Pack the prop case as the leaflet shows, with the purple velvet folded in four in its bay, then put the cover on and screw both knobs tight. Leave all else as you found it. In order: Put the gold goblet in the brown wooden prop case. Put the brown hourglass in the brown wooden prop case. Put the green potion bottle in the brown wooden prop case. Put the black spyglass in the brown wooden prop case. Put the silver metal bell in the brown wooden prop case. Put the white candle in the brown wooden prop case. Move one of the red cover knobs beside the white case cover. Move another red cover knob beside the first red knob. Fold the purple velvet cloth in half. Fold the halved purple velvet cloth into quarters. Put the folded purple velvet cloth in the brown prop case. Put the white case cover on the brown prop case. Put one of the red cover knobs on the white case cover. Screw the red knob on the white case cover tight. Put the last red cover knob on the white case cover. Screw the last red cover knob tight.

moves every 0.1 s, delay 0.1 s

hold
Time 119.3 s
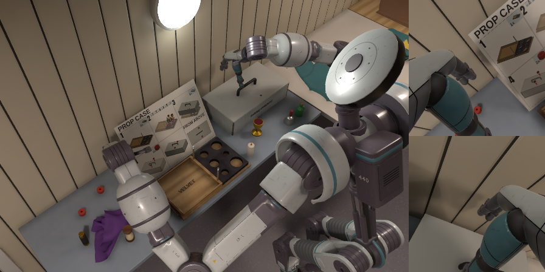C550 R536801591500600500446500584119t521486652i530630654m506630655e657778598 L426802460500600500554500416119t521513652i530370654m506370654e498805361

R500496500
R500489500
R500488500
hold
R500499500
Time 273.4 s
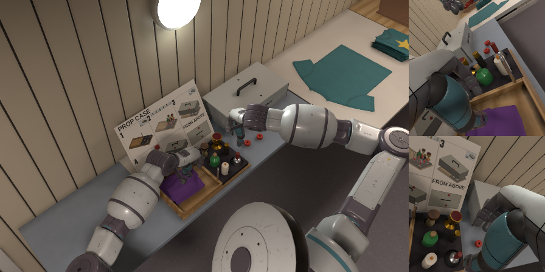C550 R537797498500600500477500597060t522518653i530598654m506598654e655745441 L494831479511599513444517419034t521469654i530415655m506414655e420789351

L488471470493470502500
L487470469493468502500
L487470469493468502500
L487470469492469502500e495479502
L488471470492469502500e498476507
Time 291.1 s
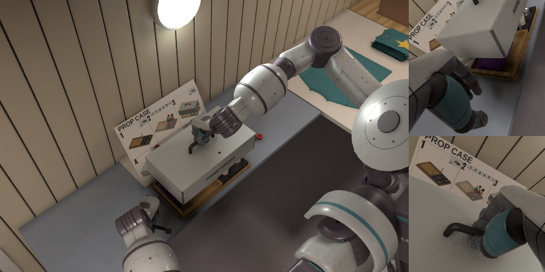C550 R501795487497600501449498586000t521553652i530564654m506560653e607716531 L460815411500600501498501400034t521469654i530415655m506414655e509747286

R500533500
R500531500
R501526500
R500519500e495510501
R500510500e498502499
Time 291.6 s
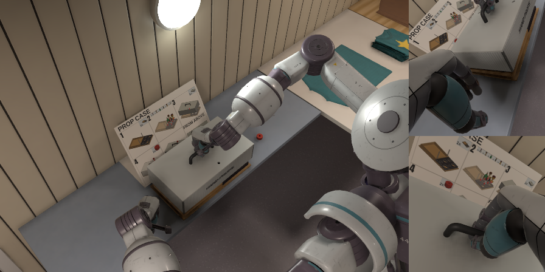C550 R501812487497600500449498586000t521553652i530564654m506560653e604725531 L460815411500600500498500400034t521469654i530415655m506414655e509747286

Re500500500
hold
hold
hold
R500501500
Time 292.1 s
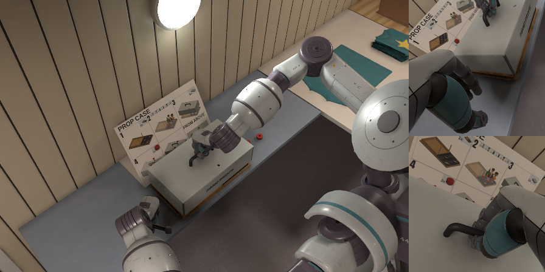C550 R501815487497600500449498586000t521553652i530564654m506560653e603726531 L460815411500600501498501400034t521469654i530415655m506414655e509747286

R500503500501501499500
R501504500
R500504500
R500504500
R500504500
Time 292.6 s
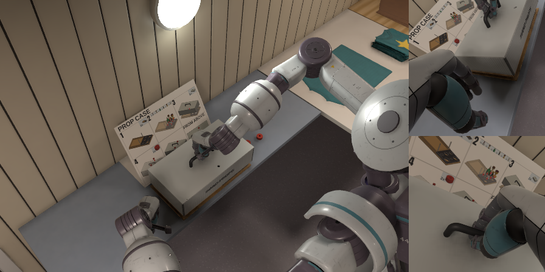C550 R501817487498600501449498586000t521553652i530564654m506560653e603727531 L460815411500600501498501400034t521469654i530415655m506414655e509747286

R501504500
R501504500
R500504500
R500504500
R500505500i498476488
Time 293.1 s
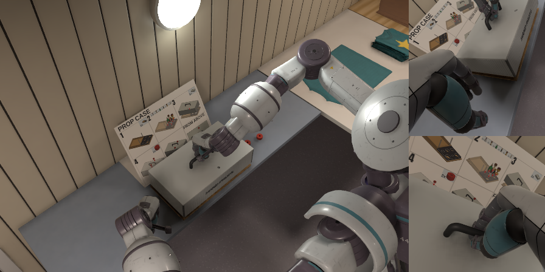C550 R501820487498600501449498586000t521553652i530564654m506560653e602729531 L460815411500600501498501400034t521469654i530415655m506414655e509747286

R500505500
R500504500
R501504499e499500499
R501504499e498499498
R500504500
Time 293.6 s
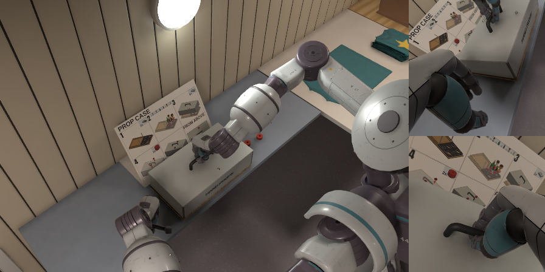C550 R501823487498600501449498586000t521553652i530564654m506560653e602730531 L460815411500600501498501400034t521469654i530415655m506414655e509747286

hold
hold
L500500500
hold
R500499500
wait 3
R500500500t504527488i499479491m500495498
R500501500500501500500t502512496i499491497m500498499
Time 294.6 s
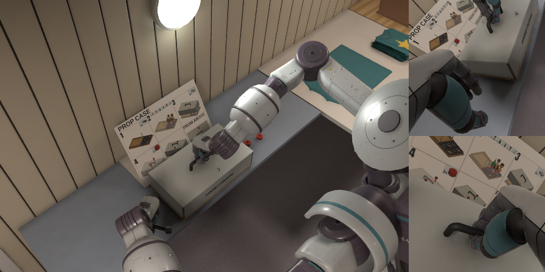C550 R501824487498600501449498586000t521553652i530564654m506560653e601730531 L460815411500600501498501400034t521469654i530415655m506414655e509746286

Rt500499500i501500500m500501500
Rt501499500i503501500
Rt500498499m500501500
Ri500501499m500502500
R500499500t499497500i500503500m500505501
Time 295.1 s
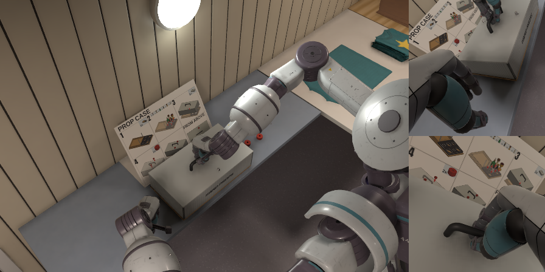C550 R501824487498600501450498587000t521551652i531566655m506561653e601731530 L460815411500600501498501400034t521469654i530415655m506414655e509746286

R500499500500499500500t500492501i500507500m500510501
R500499500t500489501i500510500m500513501
Rt501487501i500511500m500513501
Rt501488501i499511500m500512501
Rt501493500m500508500
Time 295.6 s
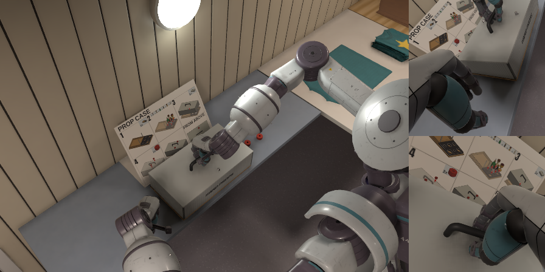C550 R501824487498600501449498586015t521540653i530576654m506575654e602731531 L460815411500600501498501400034t521469654i530415655m506414655e509746286

Rt500497500
Rt500499500m500502500
R500496500t500499500i500501500
R501475501t500496500i500504500m500505500
R504456503t500492500i500508500m500508500e511473503
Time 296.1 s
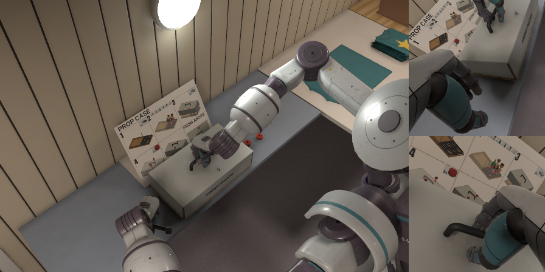C550 R501823487498600501449498586030t521533653i530583654m506583654e602730531 L460815411500600501498501400034t521469654i530415655m506414655e509746286

R515462512500499499500e522474510
R526482522500498499500e532487519
R537502532500496500500e543498527
R544514538500496499500e549503529
R546517541499496499500e555504529
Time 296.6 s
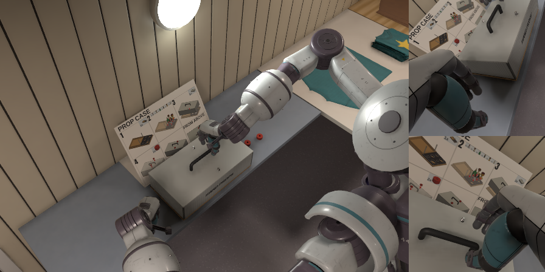C550 R511810495498600502446497584046t521525653i530591654m506591654e615722538 L460815410500600501498501400034t521469654i530415655m506414655e509746286

R547518540499496499500e556508526
R546517538500496500500e559508524
R546518538500496500500e559509520
R546517539500496499500e561509517
R546518539500496499500e561509514
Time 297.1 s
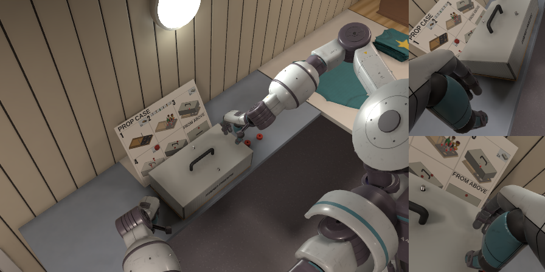C550 R536819517498600502440497580046t521525653i530591654m506591654e646725552 L460815411500600501498501400034t521469654i530415655m506414655e509746286

R542522536500496499500e557512510
R535526530500496500500e546515506
R521535517e523520504
R507538506e500521502
R500527500
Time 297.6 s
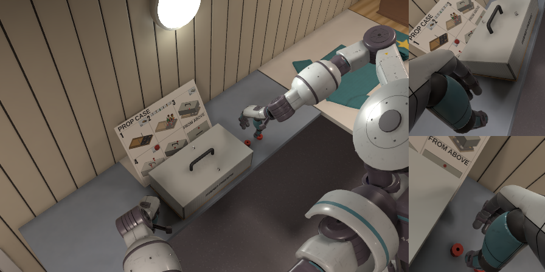C550 R556832534498600502435498576046t521525653i530591654m506591654e671733557 L460814411500600501498501400034t521469654i530415655m506414655e509746286

hold
hold
R501499500
hold
hold
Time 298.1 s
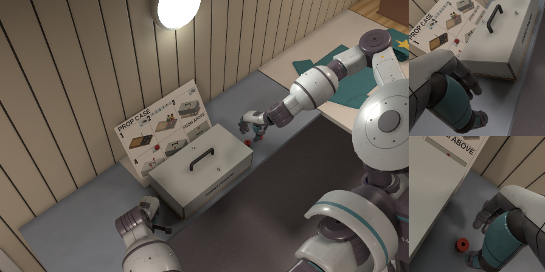C550 R556839534499600502435498576046t521525653i530591654m506591654e670737558 L460815411500600501498501400034t521469654i530415655m506414655e509746286

R495514496t500504500i500497500m500497500
R493527492t500505500i500498500m500499500
R495529493t501515498i500491499m500495499e485517500
R497522497500500500500t500501500i500499500m500498500e490510500
R499512499t500506499i500496499m500497499
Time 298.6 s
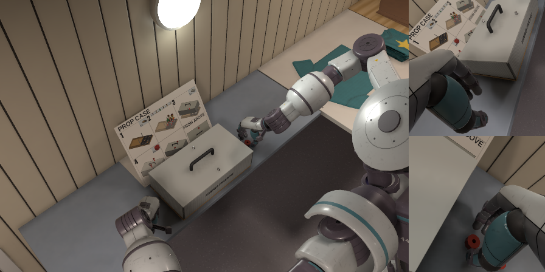C550 R554848532499600502435498576037t521531653i530588654m506589654e665742558 L460815411500600500498500400034t521469654i530415655m506414655e509746286

Rt500494501i500502501m500500501
Rt500496501
R501500500
hold
hold
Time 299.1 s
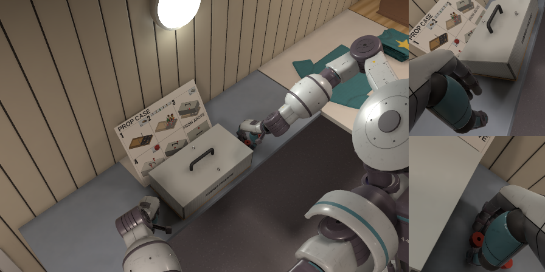C550 R554851532499600502435498576037t521529653i530587655m506587655e664744558 L460815411500600501498501400034t521469654i530415655m506414655e509746286

Rt500504500i500495500m500496500
Rt500506500i500494500m500494500
Ri500494500m500494500
Rt500505500i500493500m500494500
Rt500504500i500494500m500494500
Rt500504500i500493500m500494500
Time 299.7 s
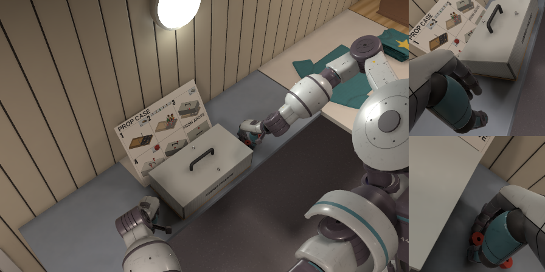C550 R554851532499600502435498576025t522535653i530580655m506581655e664744558 L460815411500600501498501400034t521469654i530415655m506414655e509746286

Rt500502499i500497499m500499499
Rt500508498i500495498m500498499
Rt501514496i500492497m500497498
Rt501515496i500491497m500496498
R500496500t502515496i500490497m500495498
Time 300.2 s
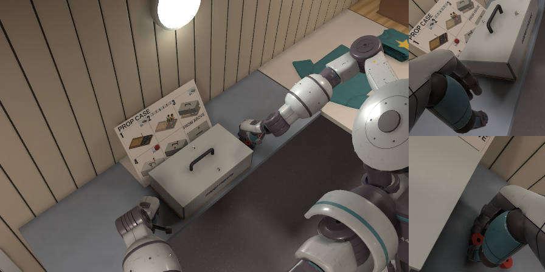C550 R554851532499600502435498576021t521536653i530577655m506578655e664744558 L460815411500600501498501400034t521469654i530415655m506414655e509746286

R500473500
R499449500e512470499
R499436500m501495498e512461497
R498439499500499500500e512464497
R491454496500492499500e507472496
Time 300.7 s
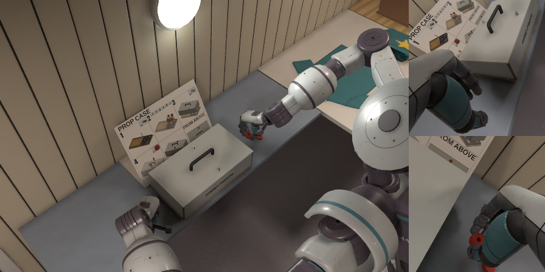C550 R554833532498600502435498576019t521537653i530576655m505578654e668733557 L460815411500600501498501400034t521469654i530415655m506414655e509746286

R481468494500483499500e502480497
R475485492499475499500e498489498
R471492490499471500500e494490498
R470495490500469501500e488492497
R469497489500468501500e484492497
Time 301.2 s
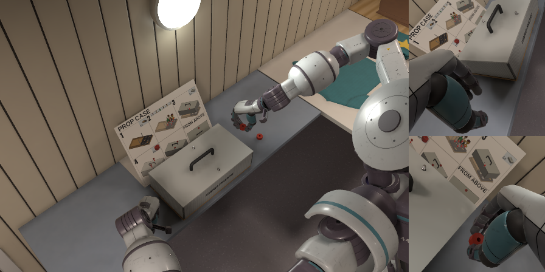C550 R544818528499600501413499550019t521537653i530576655m506578654e668723555 L460815411500600500498500400034t521469654i530415655m506414655e509746286

R469497489499469500500
R469496490499470501500
R472500490499472501500
R473498491499474501500
R474497491499475501500e482528503
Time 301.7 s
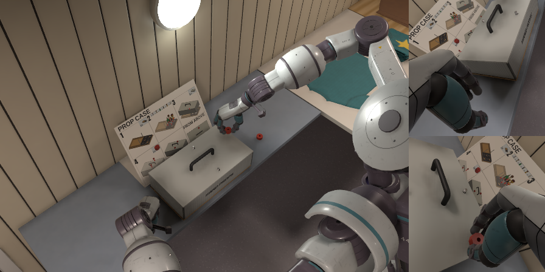C550 R528817522499600501400499496019t521537653i530576655m506578654e656719553 L460815411500600500498500400034t521469654i530415655m506414655e509746286

R473498490499474501500e485554507
R473500491499473500500e479558504
R471499491499471500500e468546497
R468498489500469500500e458534490
R467498487500469500500e452528485
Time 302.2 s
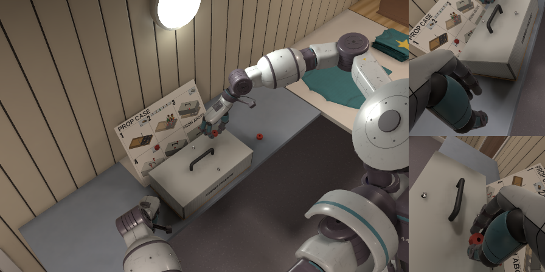C550 R514815517499600499414499448019t521537653i530576655m506578654e643740553 L460815411500600500498500400034t521469654i530415655m506414655e509746286

R467497487500469500500e448523480 L499500499500500500500
R468499488500468500500e443519474 L500501500
R468497489500469500500e439512468
R470501489501471500500e441508465
R473503490501474500500e445506463
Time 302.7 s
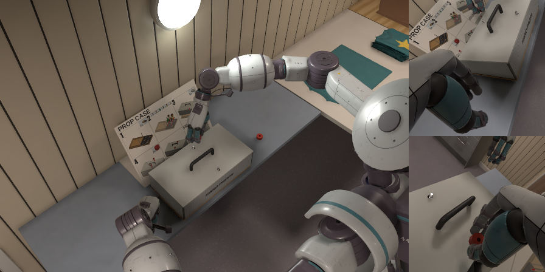C550 R497814510499600497458497409019t521537653i530576655m506578654e615752541 L460815411500600500498500400034t521469654i530415655m506414655e509746286

R484503494502484499500
R494500498
hold
hold
hold
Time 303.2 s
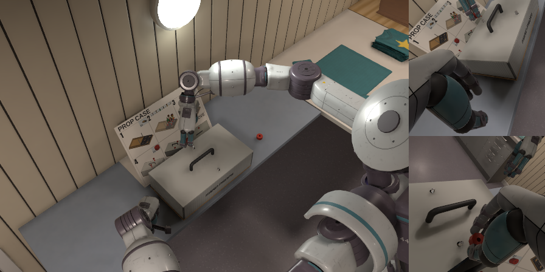C550 R489815507500600498481498402019t521537653i530576655m506578654e600754530 L460815411500600500498500400034t521469654i530415655m506414655e509746286

hold
hold
hold
R500500500
hold
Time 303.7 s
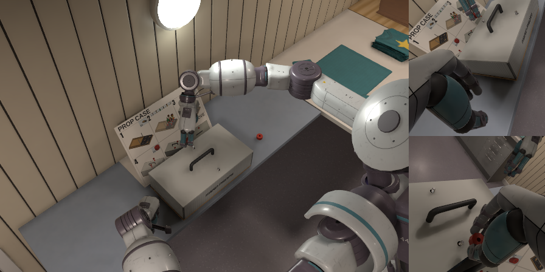C550 R489815507500600499481499402019t521537653i530576655m506578654e600753531 L460815411500600500498500400034t521469654i530415655m506414655e509746286

Rt503515496
hold
R501501500
R503502499
R504503499
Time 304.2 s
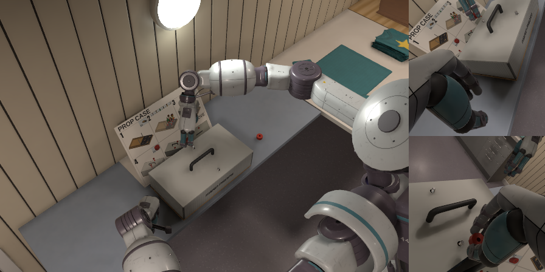C550 R489815507500600499481499402019t522537653i530576655m506578654e600753531 L460815411500600500498500400034t521469654i530415655m506414655e509746286

R504503500
R504504499
R504504499
R504503499
R504503500
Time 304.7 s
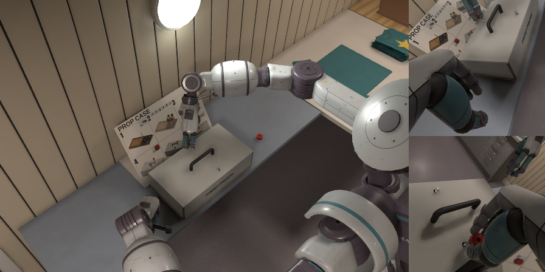C550 R491817506500600499481499402019t522537653i530576655m506578654e602755532 L460815411500600500498500400034t521469654i530415655m506414655e509746286

R504503499499500500500
R504504499
R503504500
R501504500
R500504500
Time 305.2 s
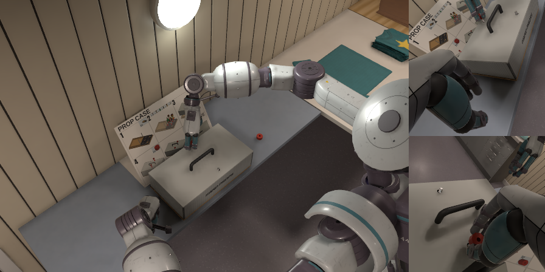C550 R493819506500600498481498402019t522537653i530576655m506578654e604756534 L460815411500600500498500400034t521469654i530415655m506414655e509746286

R500504500
R500504500
R500504500
R500505500
R500500500
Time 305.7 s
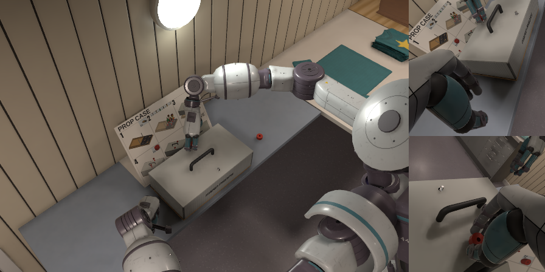C550 R494821506500600498481498402019t523537653i530576655m506577654e604757534 L460815411500600500498500400034t521469654i530415655m506414655e509746286

hold
hold
hold
hold
hold
R500500500
